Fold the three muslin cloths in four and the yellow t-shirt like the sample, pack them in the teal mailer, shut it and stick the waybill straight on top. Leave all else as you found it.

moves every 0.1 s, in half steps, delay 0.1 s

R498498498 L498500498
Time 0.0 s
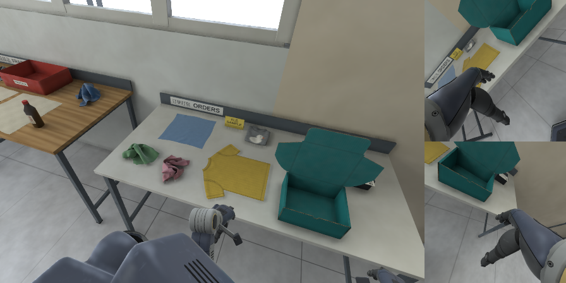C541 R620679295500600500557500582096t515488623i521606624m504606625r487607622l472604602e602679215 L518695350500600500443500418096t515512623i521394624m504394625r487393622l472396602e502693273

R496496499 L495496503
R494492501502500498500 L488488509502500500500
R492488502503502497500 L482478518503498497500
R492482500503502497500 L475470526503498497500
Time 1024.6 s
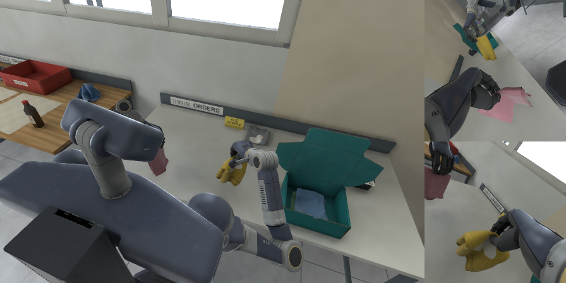C541 R531669418485593532470464589002t515540623i521556625m504557625r487553622l472555609e564680321 L438682445515599495406515530001t516459622i520442625m504444625r488447622l473445609e365675409

R510484479505484503500 L501492496
R510484481505482503500 L502492498500500498500
R510484481507482503500e502496491 L502494498
R510486481507484503500 L502494498
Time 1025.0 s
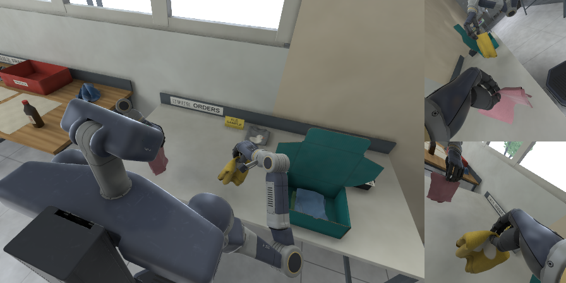C541 R533665413478591535459459581002t515540623i521556625m504557625r487553622l472555609e564680318 L439680445515599495406516530001t516459622i520442625m504444625r488447622l473445609e365675410

R512486479505484503500 L502492498
R512484479505484503500 L502492498
R510484481507484503500 L502494498
R510486481507484503500 L502494498
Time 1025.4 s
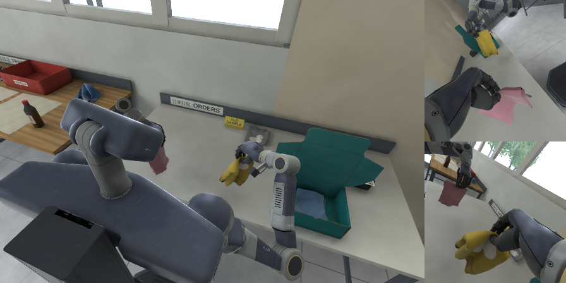C541 R536662409472589536450454574001t515540623i521556625m504557625r487553622l472555609e564680317 L439679445515599495406516530001t516459622i520442625m504444625r488447622l473445609e366674410

R510484481507484503500 L502492498500500498500
R510484479505482503500 L501492496
R510486479504482501500 L501492496
R509486484506486501500 L502492498
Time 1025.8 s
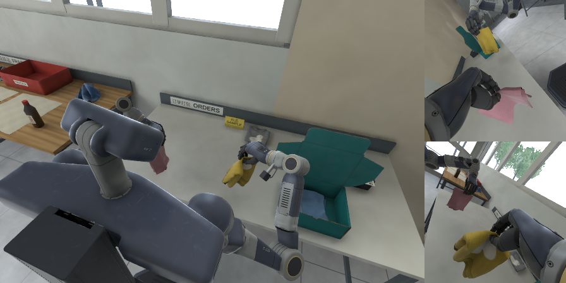C541 R538659405465587536442450564001t515541623i521556625m504557625r487553622l472555609e564680318 L440677444516599495406517530001t516459622i520442625m504444625r488447622l473445609e366673411

R507486486507488503500 L500494498
R506490489502490502500 L500496498
R504494491500492500500 L500496498
hold
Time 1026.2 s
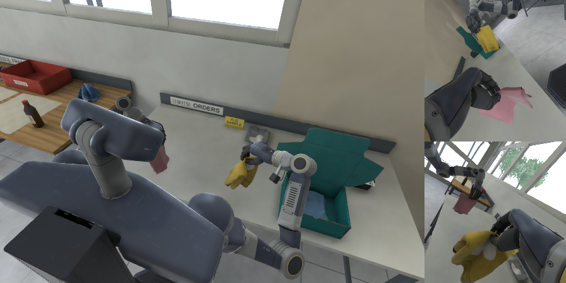C541 R540656403461585535437448558001t515541623i521556625m504557625r487553622l472555609e565679318 L440676444516599495406517530001t516459622i520442625m504444625r488447622l473445609e366673411

hold
hold
hold
R497498497502500500500
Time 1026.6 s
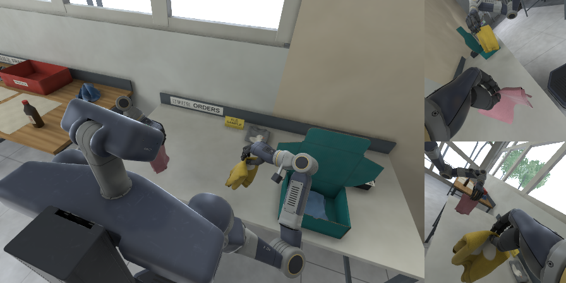C541 R540656402461585535437447557001t515541623i521556625m504557625r487553622l472555609e565679319 L440676444516599495406517530001t516459622i520442625m504444625r488447622l473445609e366673411

L498500498
R498498498
hold
R498500498
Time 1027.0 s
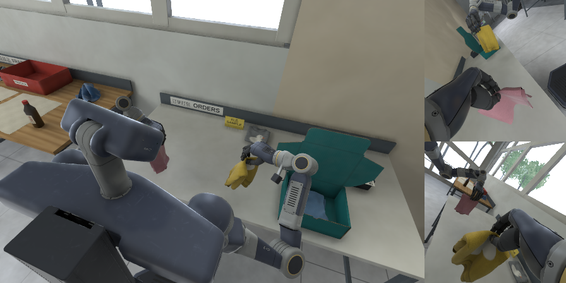C541 R540656402461585536437447557001t515541623i521556625m504557625r487553622l472555609e564679319 L440676444516599495406517530001t516459622i520442625m504444625r488447622l473445609e366673411

hold
hold
hold
B500496500
B501489500
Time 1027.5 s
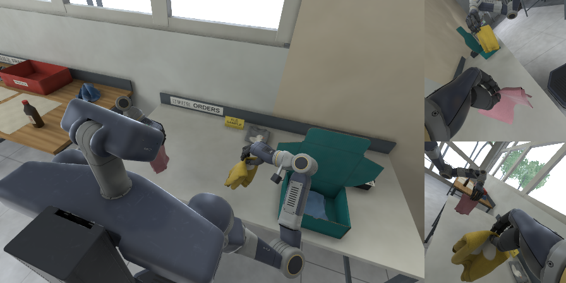C541 R540656402461585536437447557001t515541623i521556625m504557625r487553622l472555609e565679318 L440676444516598495406517530001t516459622i520442625m504444625r488447622l473445609e367673411

B501481500
B501474500
B502467500
B502460500
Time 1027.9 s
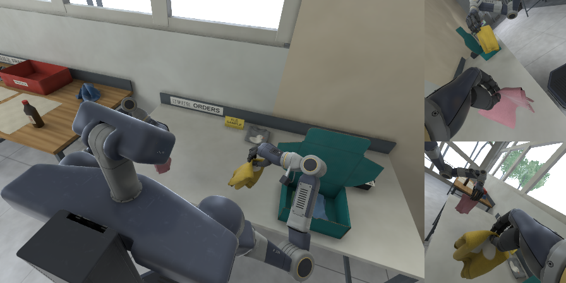C541 R548656400461585535437447557001t515541623i521556625m504557625r487553622l472555609e571679316 L449676442516598495406517530001t516459622i520442625m504444625r488447622l473445609e373673409

B502455500
B503450500
B503445500
L502498498 B503440500
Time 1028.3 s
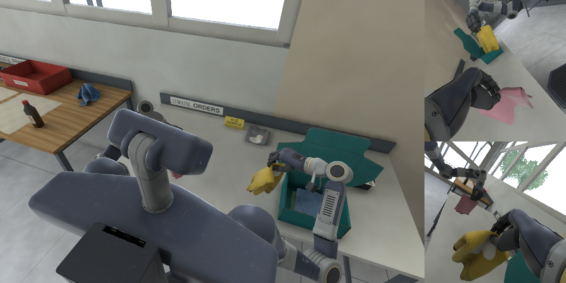C541 R571656393461585536437447557001t515541623i521556625m504557625r487553622l472555609e596679309 L471676435516598495406517530001t516459622i520442625m504444625r488447622l473445609e398673401

B503437500
B503434500
B504432500
B504431500
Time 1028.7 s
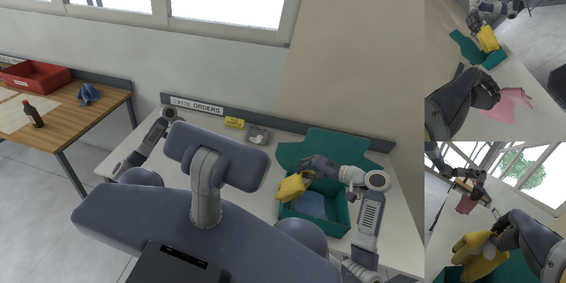C541 R595656385461585536437447557001t515541623i521556625m504557625r487553622l472555609e616679303 L496676427516599495406517530001t516459622i520442625m504444625r488447622l473445609e418673395

B504431500
B504431501
B504432501
B503434500
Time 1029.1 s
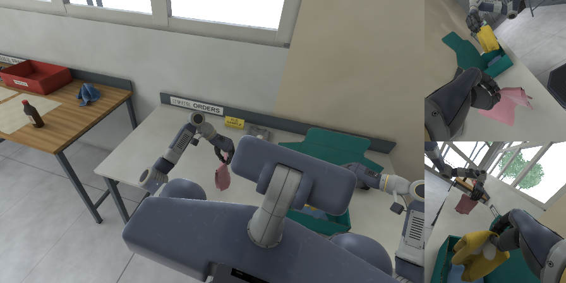C541 R628656376461585536437447556001t515541623i521556625m504557625r487553622l472555609e653679292 L529676417516599495406517530001t516459622i520442625m504444625r488447622l473445609e454673384

B503436499
B503440500
B503444500
B502449500
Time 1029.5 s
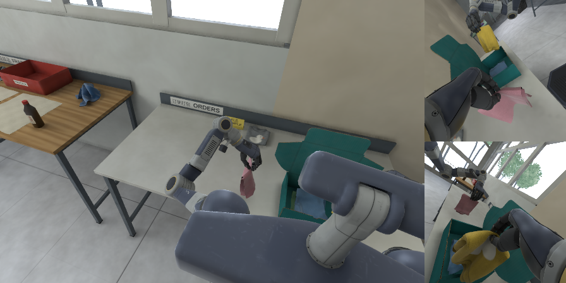C541 R651656369461585536437447556001t515541623i521556625m504557625r487553622l472555609e673679286 L552676410516599495406517530001t516459622i520442625m504444625r488447622l473445609e474673378

B502455500
B502461500
B502467500
B502474500
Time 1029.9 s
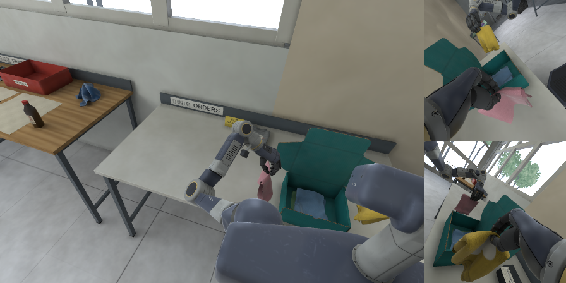C541 R671656363461585536437447556001t515541623i521556625m504557625r487553622l472555609e696679279 L572676404516599495406517530001t516459622i520442625m504444625r488447622l473445609e497673371

L496500499 B501481500
B500488500
hold
hold
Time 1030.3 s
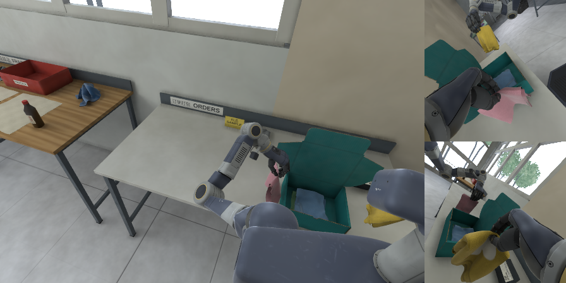C541 R677656361461585536437447556001t515541623i521556625m504557625r487553622l472555609e701679277 L577676403516599495406517530001t516459622i520442625m504444625r488447622l473445609e502673369

hold
hold
hold
hold
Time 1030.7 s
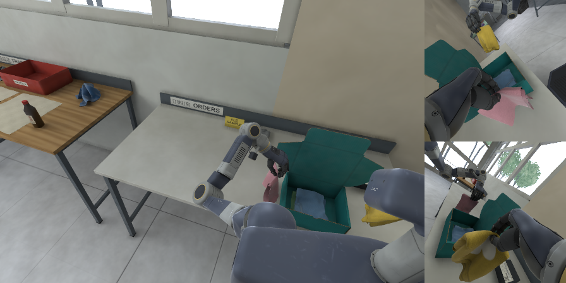C541 R676656361461585536437447557001t515541623i521556625m504557625r487553622l472555609e701679277 L576676403516599495406517530001t516459622i520442625m504444625r488447622l473445609e502673370

hold
hold
hold
hold
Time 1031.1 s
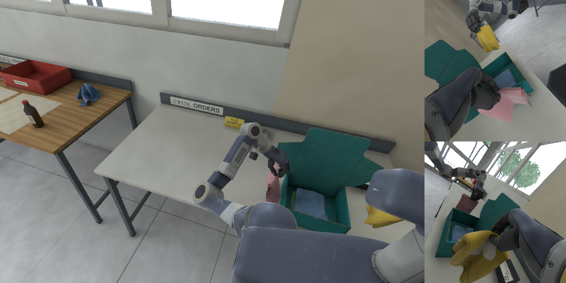C541 R676656361461585536437447557001t515541623i521556625m504557625r487553622l472555609e701679277 L577676403516599495406517530001t516459622i520442625m504444625r488447622l473445609e502673370

hold
hold
hold
hold
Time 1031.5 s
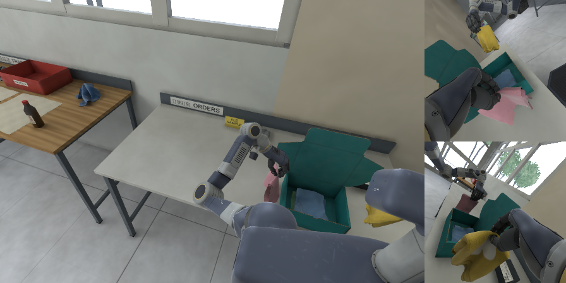C541 R676656361461585536437447557001t515541623i521556625m504557625r487553622l472555609e701679277 L577676403516599495406517530001t516459622i520442625m504444625r488447622l473445609e502673370

hold
hold
hold
hold
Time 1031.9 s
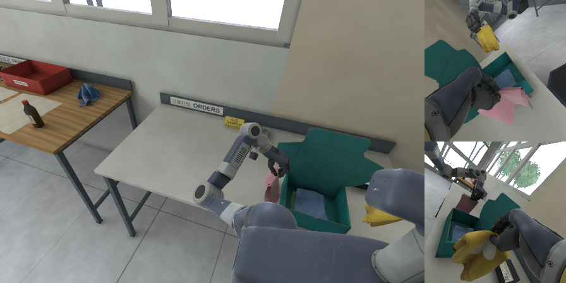C541 R676656361461585536437447557001t515541623i521556625m504557625r487553622l472555609e701679277 L577676403516599495406517530001t516459622i520442625m504444625r488447622l473445609e502673370

hold
hold
hold
hold
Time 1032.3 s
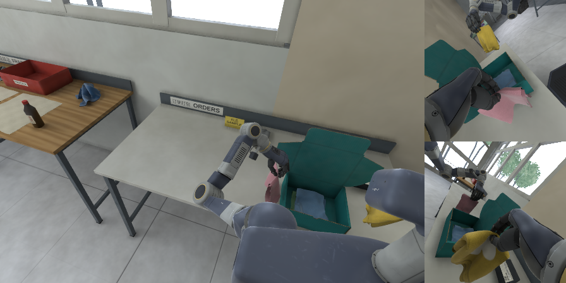C541 R676656361461585536437447557001t515541623i521556625m504557625r487553622l472555609e701679277 L577676403516599495406517530001t516459622i520442625m504444625r488447622l473445609e502673370

hold
hold
R500500498 L502504502
L506508507500500502500
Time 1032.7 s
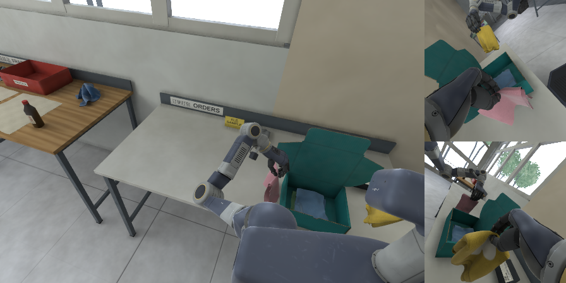C541 R676656361461585536437447557001t515541623i521556625m504557625r487553622l472555609e701679277 L577677403516599495406517530001t516459622i520442625m504444625r488447622l473445609e503673370

R500502500500498498500 L509514512501502504500
R500504502500496498500 L512518518503502505500
R500504502498496498500 L518522518504500507500
R502504502498498498500 L522522516504500507500
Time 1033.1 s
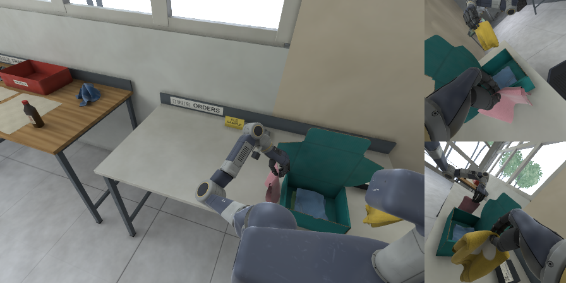C541 R676657361461585534435448556001t515541623i521556625m504557625r487553622l472555609e701679278 L579680406513599496406514531001t516459622i520442625m504444625r488447622l473445609e505672371

R502506502500498498500 L521520512504502507500
R500506502499496496500 L522518507504502507500
R500504502 L523516503502502510500
R500504502500496498500 L526512498502500510500
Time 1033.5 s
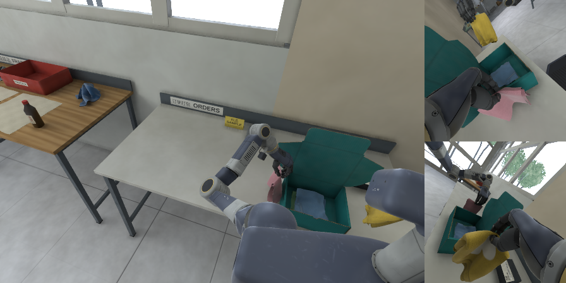C541 R677659362462587532433450555001t515541623i521556625m504557625r487553622l472555609e702678279 L584685409507600497406507532001t516459622i520442625m504444625r488447622l473445609e508671374

R500506502498496498500 L530510496502500510500
R500504502497496497500 L533510493503500512500
R502504502 L537510490503500512500e525482519
R502506502500496498500 L539508489503500512500
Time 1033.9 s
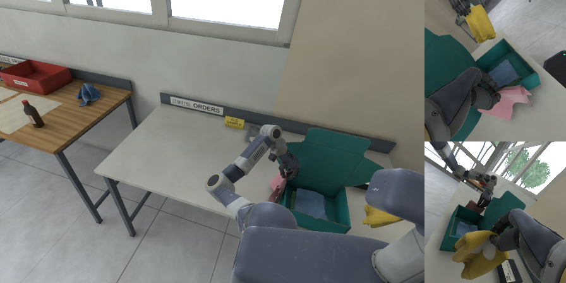C541 R677660363463588530430452554001t515541623i521556625m504557625r487553622l472555609e702677280 L591687408498600499405498533001t516459622i520442625m504444625r488447622l473445609e513669378

R500506502500496498500 L536508488503500512500
R500504502499496496500 L536510486502500510500
R500504502497496497500 L534510486502500510500
R500506502 L532512487502500510500
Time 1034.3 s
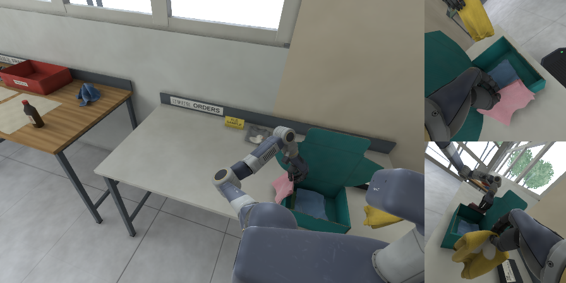C541 R678661364463589528428454552001t515541623i521556625m504557625r487553622l472555609e703677281 L599690406489599500406490533001t516459622i520442625m504444625r488447622l473445609e519666381

R500506502500498498500 L532514487502500510500
R500504502500496498500 L532514487503500512500
R500504502500496498500 L532514485505500511500
R500506502497496497500 L530516485504500509500
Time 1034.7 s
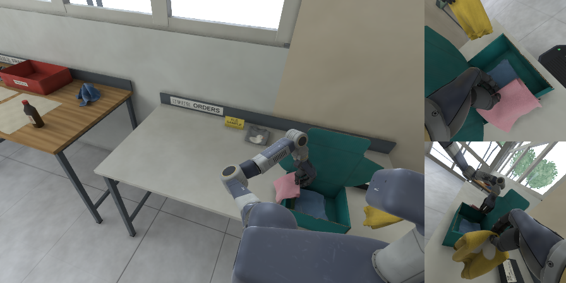C541 R679663365464589526426455550001t515541623i521556625m504557625r487553622l472555609e703676283 L607693403480598503407480532001t516459622i520442625m504444625r488447622l473445609e528664384

R500506502497496497500 L530516487502498510500
R498504502500496498500 L530516489502498510500e533486509
R501504504500496498500 L528518488504500507500
R500504502 L528518488503500503500
